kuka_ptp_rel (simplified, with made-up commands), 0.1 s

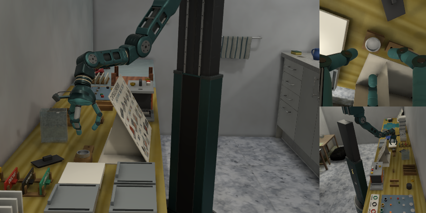R joints 0 36 53 25 -57 138, 630 37 146, 0 0 -100, -83 -55 0, 64, tips 0 -40 152, 35 20 152, -35 20 153. Torso joints 837. Base. Camera 1470 1143 620, -72 -63 -27, -66 75 3

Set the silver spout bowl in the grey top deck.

PTP_REL {A1 0.01, A2 -0.12, A3 0.55, A4 -0.12, A5 -0.40, A6 0.21}
GRIP(63.8)
SET_torso({t1 -6.1})
